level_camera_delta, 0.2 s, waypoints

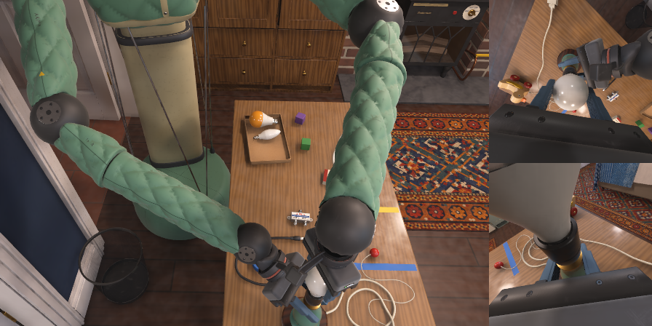R 170 820 283, 70 53 -47, -56 0 -83, 35. L 158 689 292, 0 100 1, -37 -1 93, 59. Base. Camera 930, 1 76 65, 100 -1 0

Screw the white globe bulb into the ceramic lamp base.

R501500500500500500496 L499500501500554501496 B500500500
